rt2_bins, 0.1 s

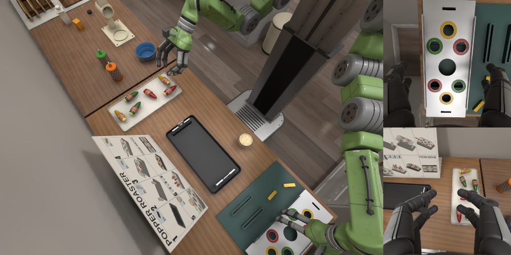R 592 -209 1117, 67 6 -74, 9 -100 0, 40, tips 18 -27 146, 18 28 146, -18 28 147, -18 -28 146. L 603 535 946, 21 0 -98, 0 -100 0, 126, tips 19 82 142, 18 -82 142, -18 -82 142, -18 81 142. Base. Camera 802 230 1674, -21 -31 -93, -78 62 -3

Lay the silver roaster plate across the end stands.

0 128 128 128 128 128 128 175 128 128 128 128 128 128 128 128 128 128 128 128 128 128 125 128 128 128 0 128 128 128 128 128 128 128 128 128 128 128 128 128 128 128
